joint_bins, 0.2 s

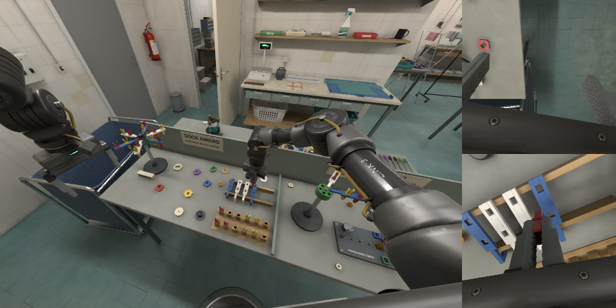R joints 89 11 -126 67 -56 12 6, 604 -173 974, 0 0 -100, -57 -82 0, 8. L joints 135 47 -126 119 -75 25 -151, 449 353 1269, 0 0 -100, -81 59 0, 110. Torso joints 922. Base. Camera 132 -8 1623, 72 -7 -69, -10 -99 0

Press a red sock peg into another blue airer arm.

126 128 127 114 127 135 90 0 130 128 128 128 127 129 127 255 125 128 128 128
